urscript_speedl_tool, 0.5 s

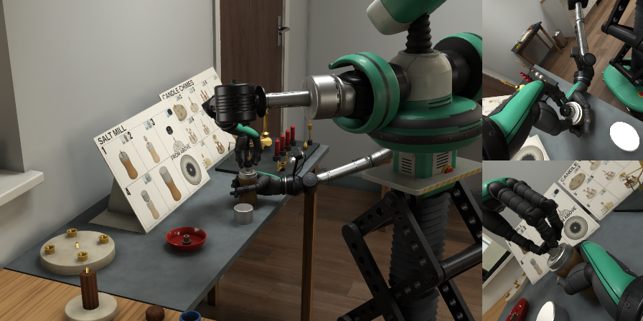R -16 834 1894, -81 10 -58, -59 -5 81, 0, tips 15 36 121, 21 58 123, 5 40 115, -12 51 120, -27 95 107. L 16 759 1914, 0 100 -1, -76 -1 -65, 32, tips 15 -23 124, 24 -70 126, 6 -70 125, -10 -41 62, -21 -40 58. Base. Camera 899, 0 37 93, 100 0 0

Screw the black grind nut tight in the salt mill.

speedl(in_tool([0.000, 0.000, 0.000, 0.00, 0.00, 0.00]), a=5) # right
rq_move(255) # right
set_thumb([0.000, 0.000, 0.000]) # right
set_index([0.000, 0.000, 0.000]) # right
set_middle([0.000, 0.000, 0.000]) # right
set_ring([0.000, 0.000, 0.000]) # right
set_little([0.000, 0.000, 0.000]) # right
speedl(in_tool([0.002, 0.003, 0.000, -0.02, 0.00, -1.56]), a=5) # left
rq_move(167) # left
set_thumb([0.000, 0.000, 0.000]) # left
set_index([0.000, 0.000, 0.000]) # left
set_middle([0.000, 0.000, 0.000]) # left
set_ring([0.000, 0.001, 0.008]) # left
set_little([-0.001, 0.000, 0.002]) # left
set_base([0.000, 0.000, 0.000])
